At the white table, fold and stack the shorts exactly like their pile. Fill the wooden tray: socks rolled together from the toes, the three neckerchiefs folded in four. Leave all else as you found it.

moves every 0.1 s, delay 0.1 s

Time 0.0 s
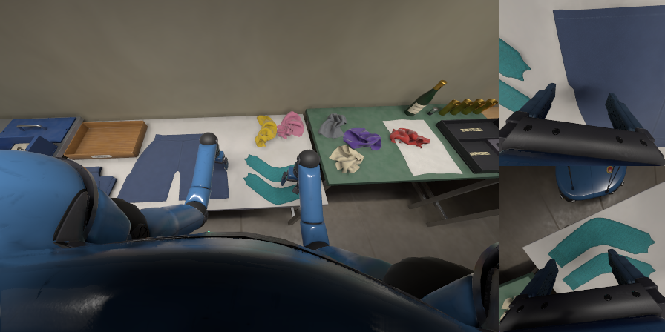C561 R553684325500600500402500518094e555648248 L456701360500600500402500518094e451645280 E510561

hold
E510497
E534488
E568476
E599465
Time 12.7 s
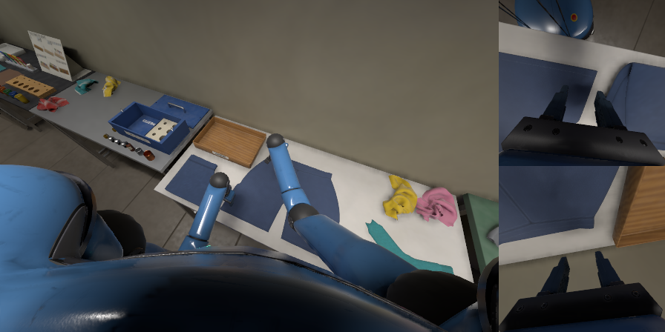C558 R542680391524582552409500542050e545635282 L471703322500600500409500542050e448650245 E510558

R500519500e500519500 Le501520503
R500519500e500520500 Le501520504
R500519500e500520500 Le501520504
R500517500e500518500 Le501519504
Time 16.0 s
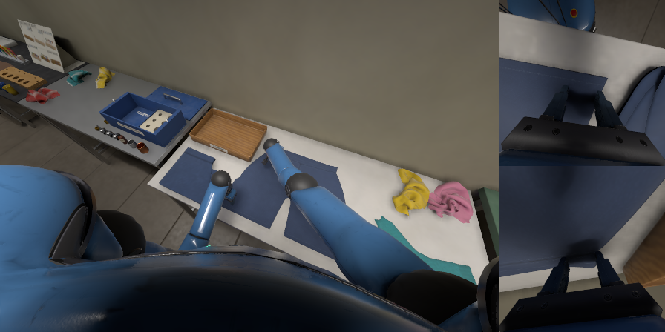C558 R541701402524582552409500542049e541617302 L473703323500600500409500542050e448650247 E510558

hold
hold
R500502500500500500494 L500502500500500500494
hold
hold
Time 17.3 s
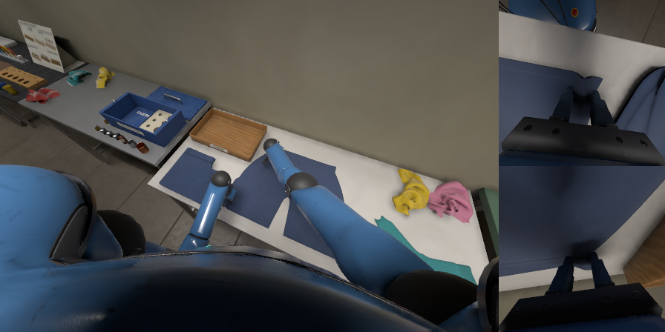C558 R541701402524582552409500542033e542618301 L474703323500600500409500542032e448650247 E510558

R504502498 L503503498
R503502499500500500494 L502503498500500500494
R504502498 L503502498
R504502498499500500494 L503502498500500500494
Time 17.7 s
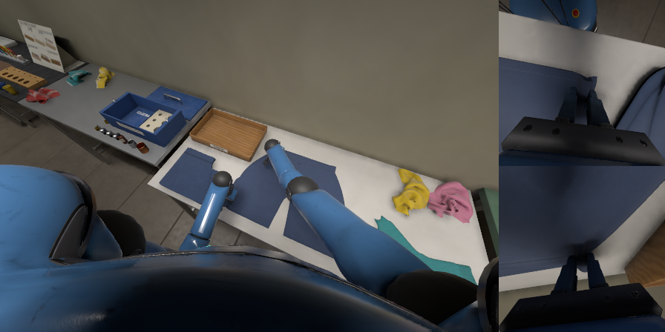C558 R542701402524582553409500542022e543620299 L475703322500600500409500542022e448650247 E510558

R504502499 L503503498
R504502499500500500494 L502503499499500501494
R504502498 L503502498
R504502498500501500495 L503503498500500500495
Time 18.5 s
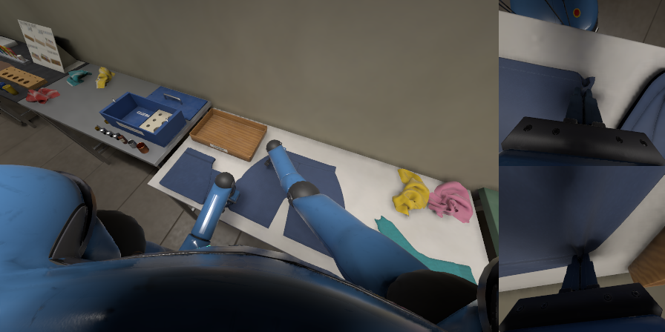C558 R544701401524582552409500542006e544623297 L477703321500600501409500542008e448650247 E510558

R504502499
R503502499 L501503498
hold
hold
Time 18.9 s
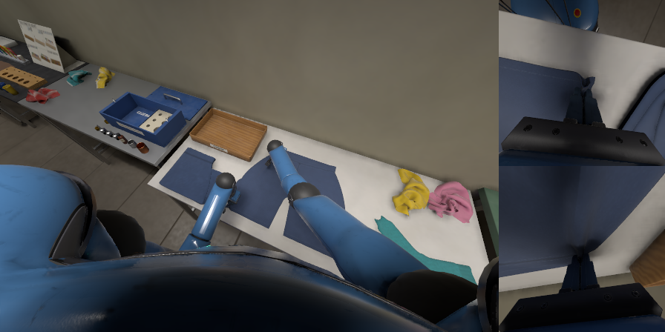C558 R545701400524582552409500542006e544624296 L478703321500600501409500542008e448650247 E510558

hold
L501503499
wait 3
R502500499 L501499499500500500500
R503497499 L501495498501501499500
R504492499 L502488498502501499500
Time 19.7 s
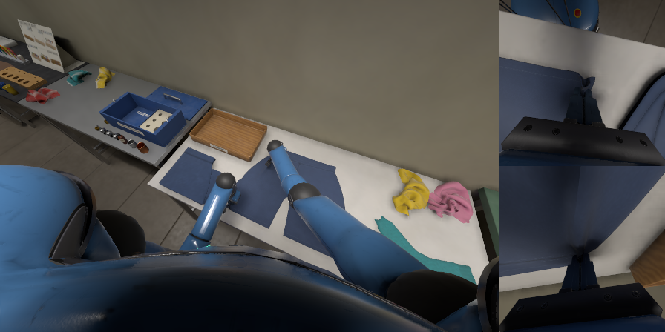C558 R545700400524582552409500542006e545625295 L478702320500600501409500542007e447650246 E510558

R504487499 L503482498502500499500
R503485499 L504479498502500499500
R503483499 L504477498502500499500
R504482498 L504477498502500499500
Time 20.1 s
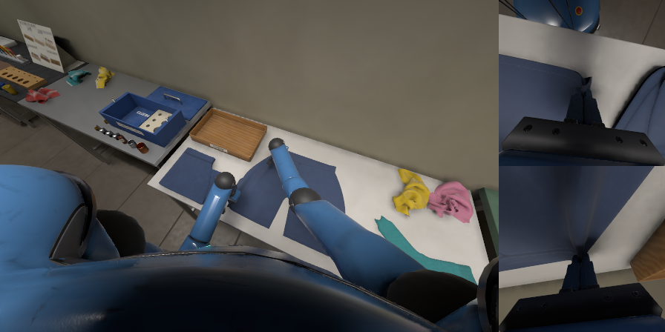C558 R547695399524582552409500542006e546628292 L479694320502600504409500542007e447650245 E510558

R505483498 L505479498502500499500
R507482497501500502500 L506481497503500499500
R508481496501500504500 L507482497504500498500
R511479494502500504500 L508481497504500498500
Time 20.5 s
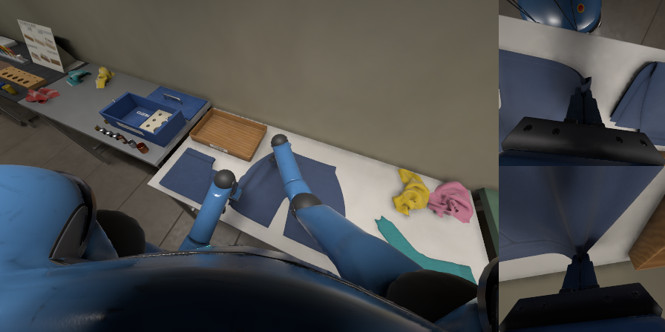C558 R549688398523582552409499542006e547630289 L481686319504600508409500542007e446650245 E510558

R513478493502500503500 L510481497505500498500
R514479492502500504500 L512480498505500497500
R515480492502500504500 L513480498505500497500
R515484491502500504500 L514480498505500498500
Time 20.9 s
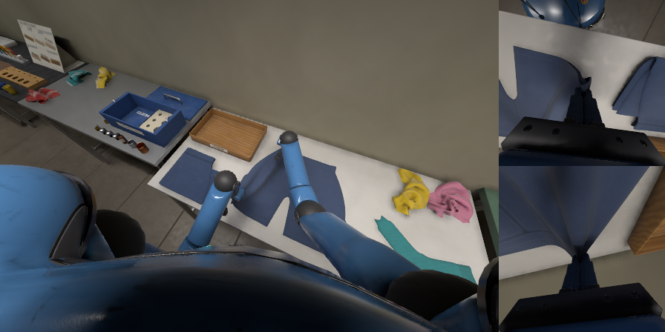C558 R555678395517582555410491542006e552635282 L486676318508598516409500542007e445650244 E510558

R515487492502500504500 L515480498505500498500
R515491491502500504500 L516480498504500497500
R515493492503500505500 L515481498504500497500
R517496490503500506500 L515482498505500498500
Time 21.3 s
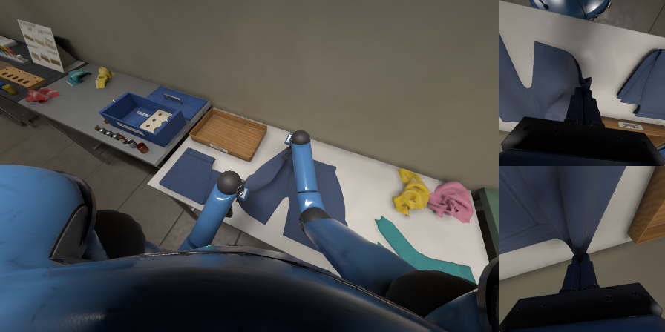C558 R561673391512581557410484541006e556639278 L493668317511597523409501542007e446650247 E510558

R518496490503500506500 L515482498505500498500
R518496489503500506500 L515483498505500498500
R517496489503500506500 L514485498505500498500
R517497490503500506500 L513486498505500497500
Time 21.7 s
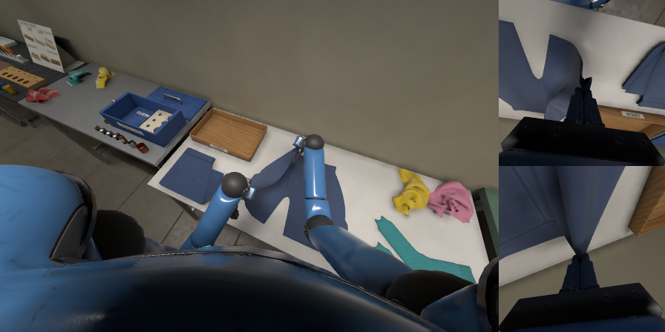C558 R569671386505579561412474540006e560641272 L500660316514594531409500542007e447650249 E510558

R516498491503500505500 L511487499505500497500
R513498492502500505500 L509490499505500497500
R511498493502500506500 L507491499505500497500
R508498495503500506500 L505494499505501498500
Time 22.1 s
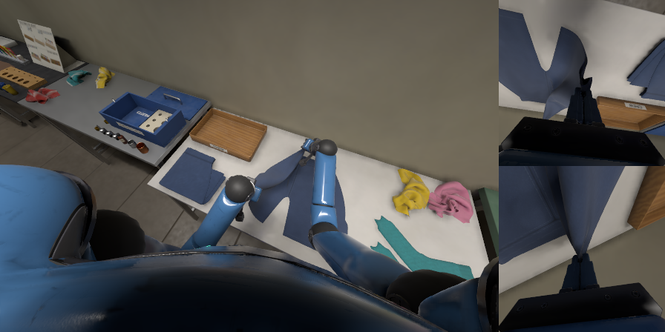C558 R575670382498577564415465539006e563643268 L504655315518591538409500542007e447650249 E510558

R505499497503500506500 L503496500505500498500
R503499498 L502498500
R501500499
hold
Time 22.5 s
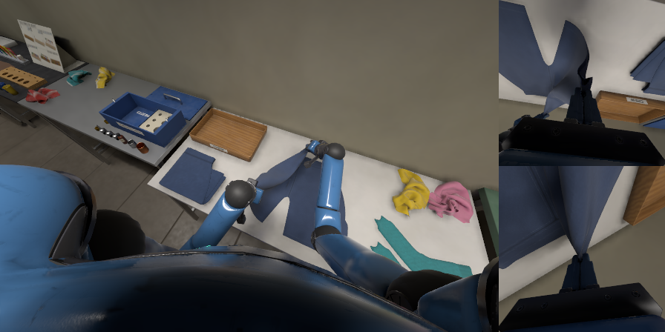C558 R578669381493574566418458538006e564643266 L506654315520588542409500542007e446650249 E510558

hold
hold
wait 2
E486501
E459503
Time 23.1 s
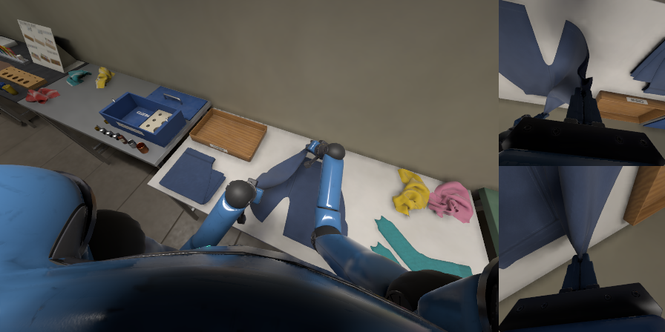C558 R577670381493575566418458538006e564643266 L506654315520588542409500542007e446650248 E510558

E430506
E413507
E418507
E444505
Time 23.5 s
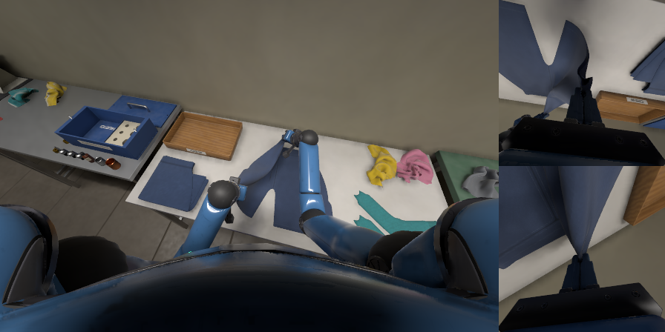C560 R531669397474575562410458513006e551643283 L481653314507588546401500514007e443650232 E493559

hold
hold
hold
hold
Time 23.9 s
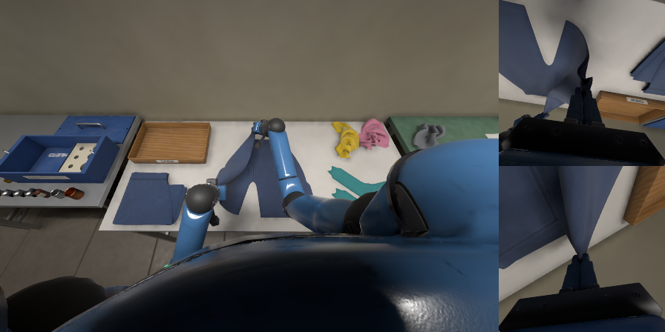C561 R507669400466575557409458500006e542643290 L469653310500588547400500500007e443649224 E485560

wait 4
R499500500 B500499500
R497500500 B499498500
R497499500 B499497500
R497499500 B499496500
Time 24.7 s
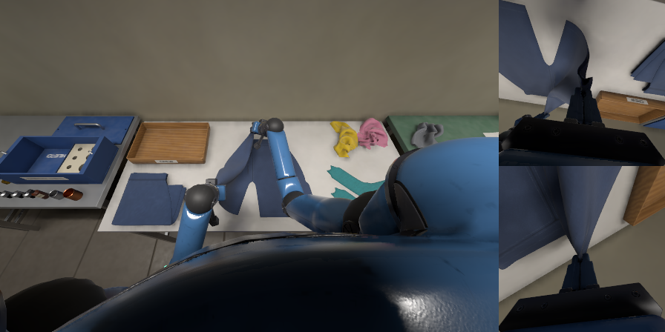C561 R506669400466575557409458500006e542643290 L469653310500588547400500500007e443649224 E485560

R495499500 B499495500
R494500500 B498494500
R493499500 B498493500
R492499499 B498493500
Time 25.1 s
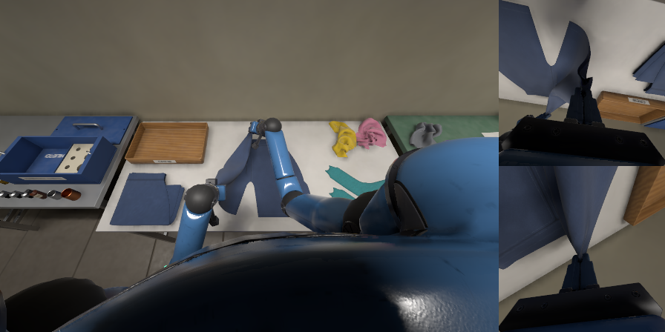C561 R503669400466575557409458500006e541642291 L469653310500588547400500500007e443649224 E485560

R492499500 B498492500
R491500500 B498491500
R490499500 B497490500
R490500500 B497490500
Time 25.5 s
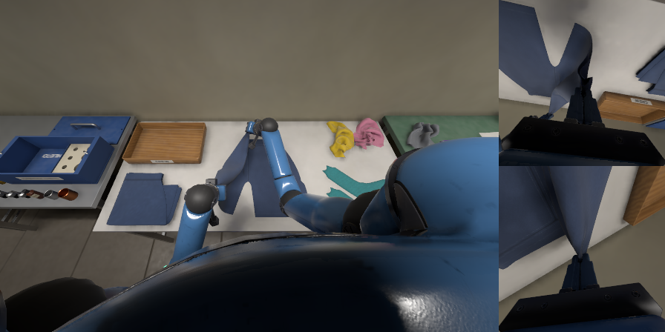C561 R499669400466575557409458500006e540642291 L469653310500588547400500500007e443649224 E485560

R489499500 B497489500
R488499499 B497488500
R487500499 B497487500
R487500500 B497487500
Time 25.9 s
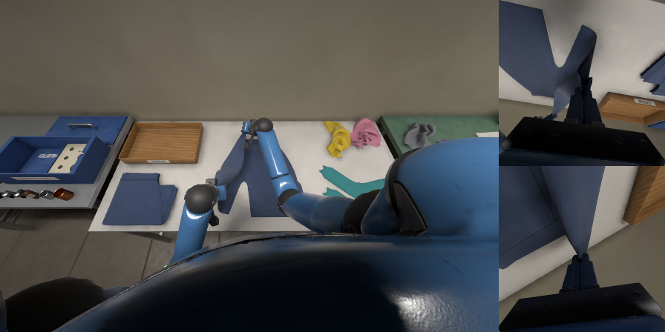C560 R494669400466575557409458500006e538641292 L469653310500588547400500500007e443649225 E485560

R487499500 B496486500
R485499500 B496486500
R485499500 B496486500
R485499500 B496485500
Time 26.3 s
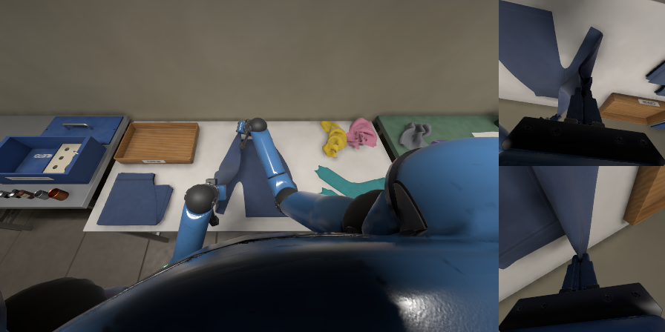C561 R487669400466575557409458500006e535640294 L469653310500588547400500500007e443649224 E485560

R484500499 B496484500
R484500500 B496484500
R485500500 B496484500
R484499500 B495484500
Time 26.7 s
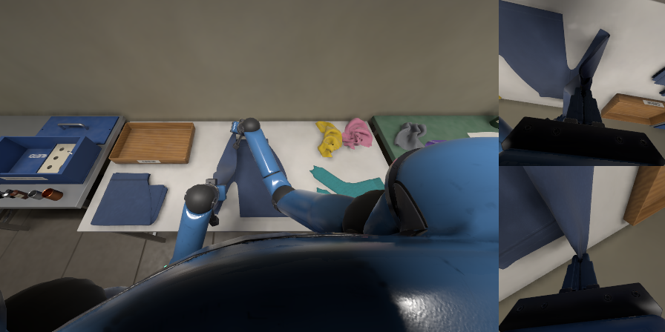C561 R481669400466575557409458500006e532640295 L469653310500588547400500500007e442649224 E485560

R483499499 B495484500
R483499499 B496484500
R483499499 B496483500
R483500501 B495483500
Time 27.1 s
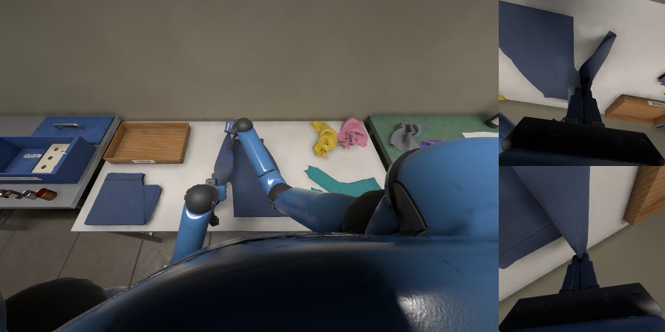C560 R473669400466574557409458500006e529638297 L469653310500588547400500500007e443649225 E485560

R484500500 B495484500
R484499499 B496484500
R483499499 B496484500
R483499500 B496484500
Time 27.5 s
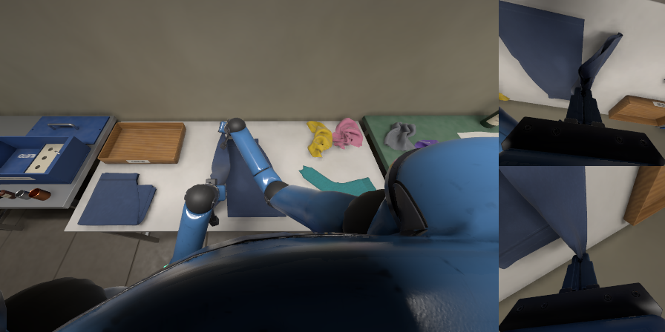C560 R465669400466575557409458500006e525636298 L469653310500588547400500500007e443649225 E485560

R484499501 B496484500
R484500500 B496484500
R485500499 B495484500
R485499500 B496485500
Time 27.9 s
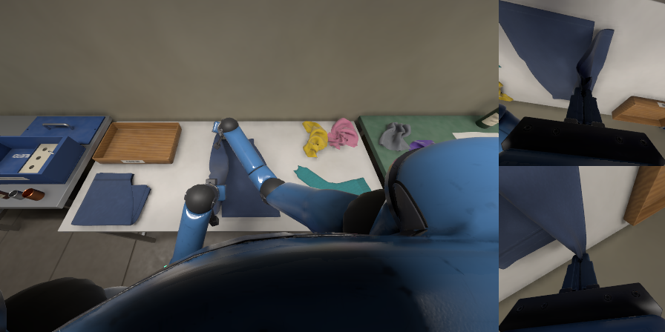C561 R458669400466575557409458500006e521633300 L469653310500588547400500500007e443649224 E485560

R485499499 B496486500
R485499499 B496486500
R486499500 B496486500
R487500500 B497487500
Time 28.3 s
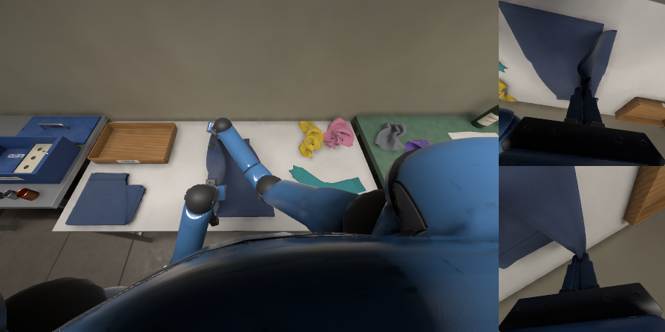C561 R452669400466575557409458500006e518631302 L469653310500588547400500500007e443649224 E485560

R488500500 B497488500
R488499500 B497488500
R489499499 B497489500
R489499500 B497490500
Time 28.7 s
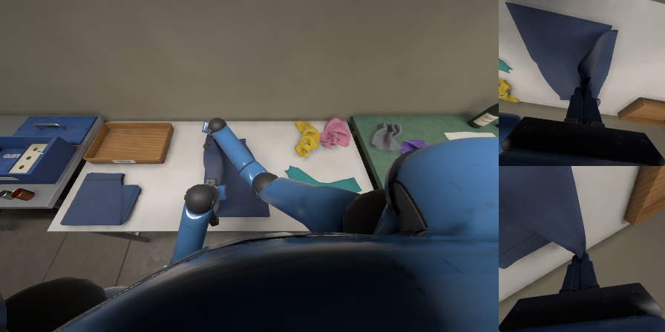C561 R446669400466575557409458500006e515629303 L469653310500588547400500500007e443649224 E485560

R490500500 B497490500
R491499499 B498491500
R492499499 B498492500
R492499500 B498493500
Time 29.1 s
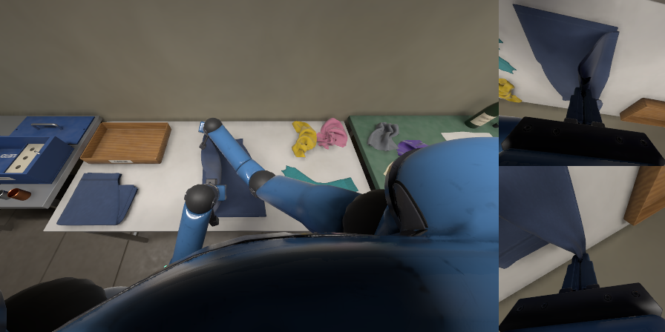C561 R442669400466574557409458500006e512627304 L469653310500588547400500500007e443649224 E485560

R493500500 B498494500
R495500500 B499494500
R495499500 B499495500
R496499500 B499496500
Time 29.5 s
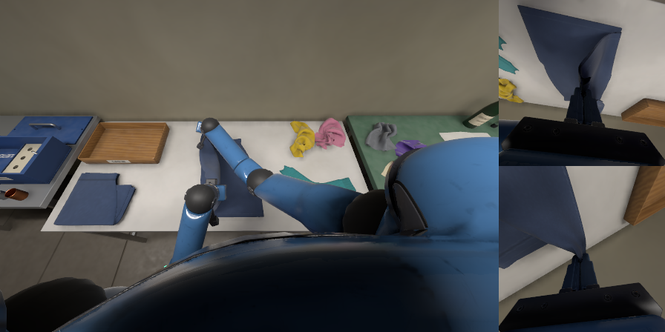C560 R440669400466575557409458500006e510625305 L469653310500588547400500500007e443649225 E485560

B499497500
R498500500
hold
hold
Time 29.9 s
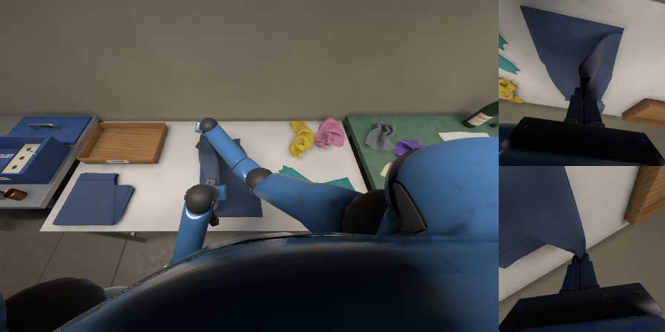C561 R439669400466574557409458500006e510625305 L469653310500588547400500500007e443649224 E485560

R500500499
hold
hold
hold
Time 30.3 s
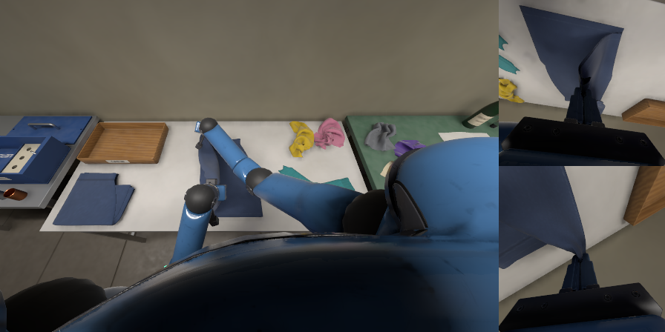C561 R439669400466575557409458500006e510625305 L469653310500588547400500500007e443649224 E485560

hold
R503500500 L501501499499500500500
R508501500500500501500 L503503499
R514503501 L505504500498500500500
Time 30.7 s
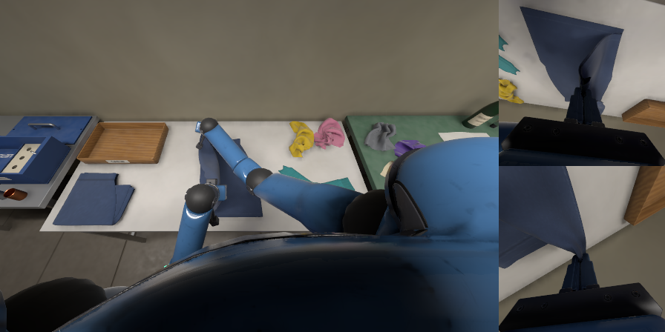C561 R441669400465574557409458500006e511626304 L470654310500589546400500500007e444649225 E485560

R519504502499500501500 L506504499
R523506501499500502500 L506504499498500500500
R526507502 L506505499498500500500
R526508502500500501500 L507506499498500500500
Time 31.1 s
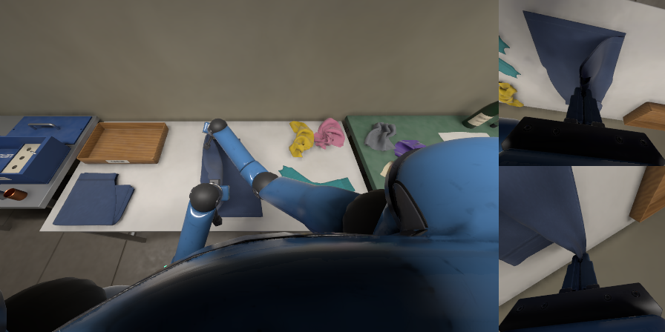C561 R450672401464574556410456500006e517630302 L472656310500590543400500500007e444650226 E485560

R525508502500500501500 L507506499
R522508502500500501500 L507506499498500500500
R519509502 L507506498498500500500
R515509502500500501500 L507507498498500500500
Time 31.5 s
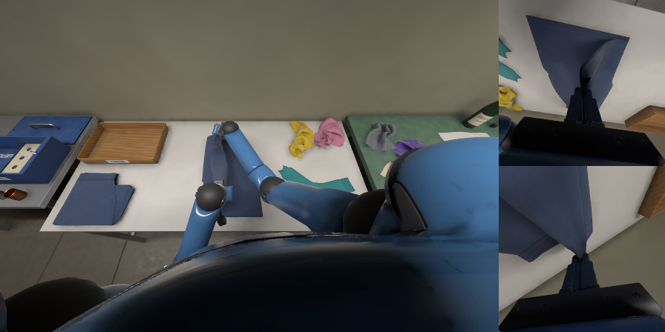C561 R460676402463574556411455500006e523634300 L475659309500591541400500500007e444650227 E485560

R513512500499500501500 L507507499498500500500
R512513501 L508507499
R512515502 L508507499498501500500
R511517501499499500500 L508507499498501500500
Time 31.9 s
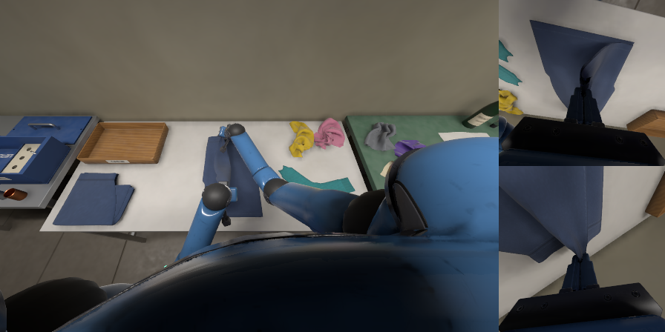C561 R465682403462574556411454500006e526635300 L478662309500593538400500500007e445650228 E485560

R511518501 L507506499498500500500
R511517501 L507506499498500499500
R510518500 L507506499498500499500
R508517500500500501500 L507506499498500500500
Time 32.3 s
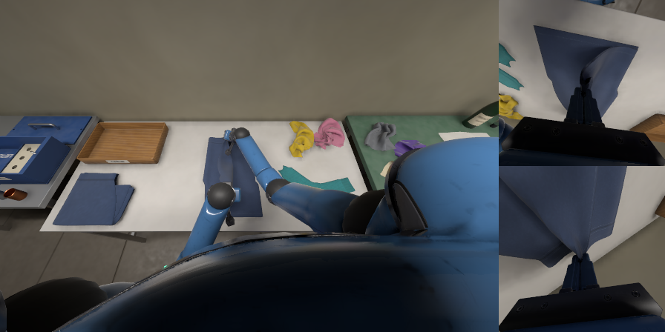C561 R470690403462575554411454500006e528636300 L481665309500594535400500500007e445650229 E485560

R507515501499500501500 L506505498
R507513501 L506505499498500500500
R505510501 L505505499
R504508500 L504503499498500500500
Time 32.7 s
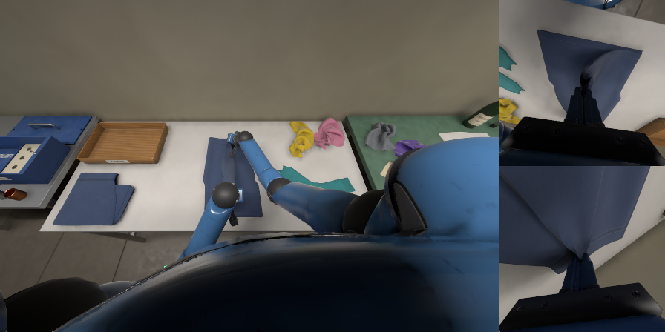C561 R473696403461575554412453500006e529635301 L484668308500595533400500500007e446650230 E485560

R502505500499500500500 L504503499498500500500
R501502500
hold
hold
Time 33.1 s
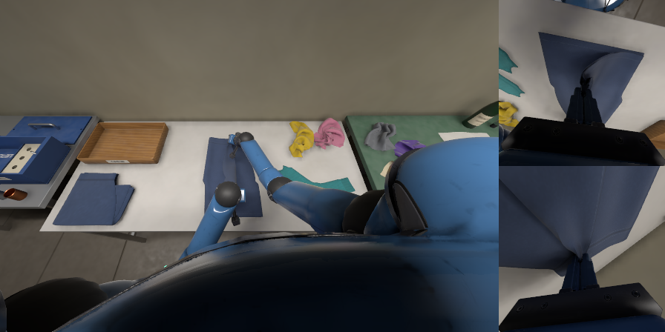C561 R473697403461575553412453501006e529635302 L485669308500595531400500500007e446650231 E485560

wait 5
R501499500500499500506
R502498500500499500518
R504497499
R505496499500500500523
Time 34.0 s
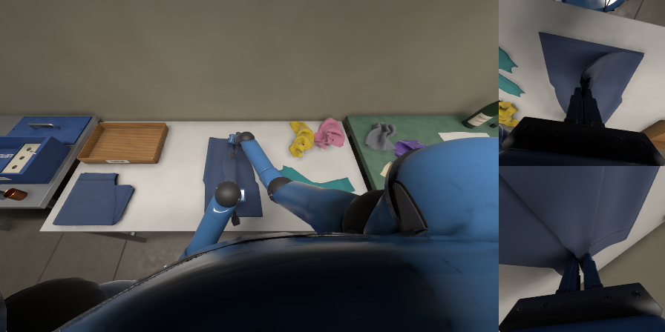C561 R474696403460575553412453500024e530635301 L485669308500595531400500500007e446650231 E485560

R506495500
R506495500500500501512
R506495500
R505496500500500500512
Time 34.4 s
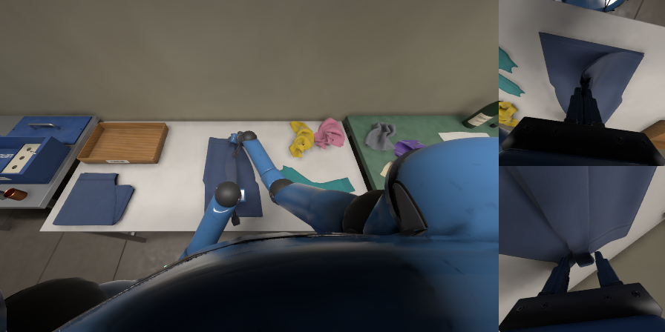C561 R477695403460575553412453500048e531636300 L485669308500595531400500500007e446650231 E485560

R504497500
R503498500
hold
hold
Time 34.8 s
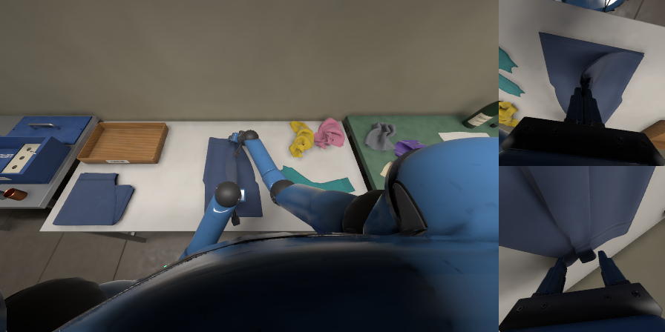C561 R478694403460575553412453500060e532637300 L485669308500595531400500500007e446650231 E485560

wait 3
R499499500500500494505
R497500500500500488510
R495500501500501485500
R494500501500501485515
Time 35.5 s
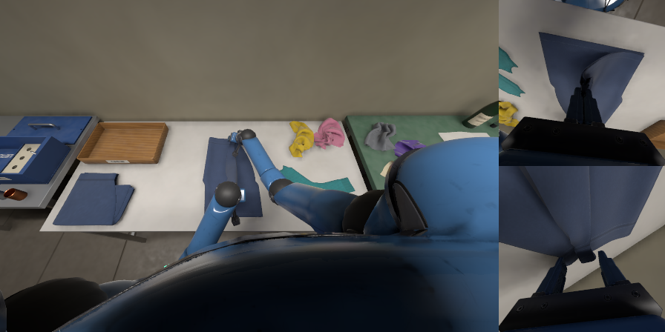C561 R477694403469579553407463500060e528635301 L485669308500595531400500500007e446650231 E485560

R494500502500500486500
R495501502500500486505
R496501501500500486500
R497501500500500487500
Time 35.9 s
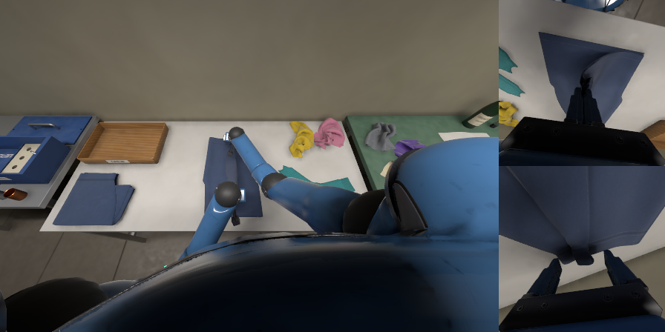C561 R475694404487584553401485500080e521630306 L485669308500595531400500500007e446650231 E485560

R499504500500500491500
R500506500
R501507499
R502507500
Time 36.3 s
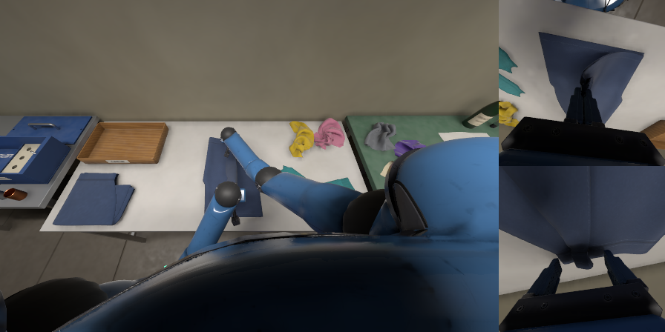C561 R475697404496585553400495500080e518627308 L485669308500595531400500500007e447650231 E485560

R503504500
R505501500
R507500499
R508500499
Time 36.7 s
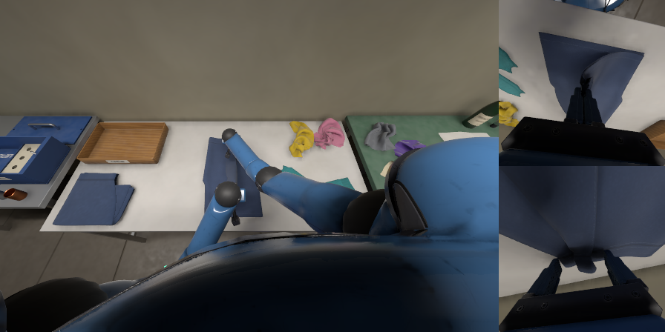C561 R476698404496585553400495500080e519628307 L485669308500595531400500500007e446650231 E485560

R510500500
R512500500
R513500500
R515500500
